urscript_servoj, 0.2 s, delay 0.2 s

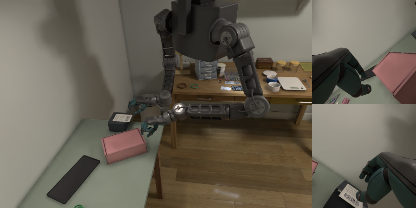R joints -20 14 -41 102 93 79 -79, 373 -186 141, 57 -41 -71, 57 -43 70, 30, tips 15 24 124, 24 69 125, 6 69 125, -10 40 66. L joints 2 38 -52 112 -36 -31 57, 448 66 159, 53 -13 -84, -69 51 -51, 9, tips 15 -30 125, 16 -64 125, 6 -44 74, -10 -40 66. Torso joints 604. Base. Camera 876 829 925, -46 -69 -55, -80 60 -7
servoj([-0.3507, 0.2475, -0.7213, 1.7860, 1.6278, 1.3767, -1.3731]) # right
rq_move(175) # right
set_thumb([0.015, 0.024, 0.124]) # right
set_index([0.024, 0.069, 0.125]) # right
set_middle([0.006, 0.069, 0.125]) # right
set_ring([-0.010, 0.040, 0.066]) # right
servoj([0.0403, 0.6664, -0.9090, 1.9531, -0.6303, -0.5349, 0.9947]) # left
rq_move(232) # left
set_thumb([0.015, -0.030, 0.125]) # left
set_index([0.016, -0.064, 0.125]) # left
set_middle([0.006, -0.044, 0.074]) # left
set_ring([-0.010, -0.040, 0.066]) # left
set_torso([0.604])
set_base([0.000, 0.000, 0.0000])

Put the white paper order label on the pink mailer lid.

servoj([-0.3376, 0.2182, -0.7190, 1.7376, 1.6145, 1.4040, -1.3499]) # right
rq_move(187) # right
set_thumb([0.015, 0.026, 0.124]) # right
set_index([0.024, 0.067, 0.125]) # right
set_middle([0.006, 0.068, 0.125]) # right
servoj([0.0404, 0.6674, -0.9087, 1.9531, -0.6298, -0.5343, 0.9949]) # left
set_index([0.015, -0.064, 0.125]) # left
set_middle([0.006, -0.043, 0.073]) # left
set_base([0.000, 0.000, 0.0001])
